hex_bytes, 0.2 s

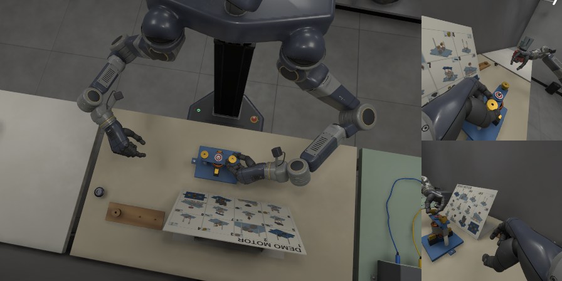R -252 998 256, 61 78 -17, 16 -33 -93, 23, tips 15 21 124, 15 73 126, 6 43 74, -10 41 66, -21 39 59. L 67 1003 218, -52 57 64, 77 0 63, 7, tips 17 -31 124, 16 -61 124, 6 -45 63, -10 -43 56, -22 -42 51. Base. Camera 2010, -1 96 27, 100 1 0

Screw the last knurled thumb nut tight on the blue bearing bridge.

800800800800800800C3080080080080080080080080080080080080080080080082080B8507EE804815FFF800800800800800800800800800800800800800800800800800800
